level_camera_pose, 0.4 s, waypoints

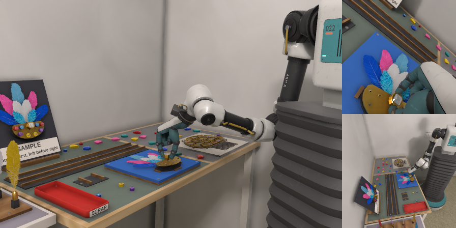R 0 333 1094, 0 100 0, -81 0 59, 10, tips 14 30 124, 15 65 125, 6 45 63, -10 42 56, -22 41 51. Base. Camera 391, 1 18 98, 100 -4 0
R500583523500600500419500559010t500500500i500500500m500500500r500500500l500500500 B500500500

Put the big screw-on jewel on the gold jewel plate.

R500584523500600500419500559011t486501500i513499500m500500503r500499503l501499502
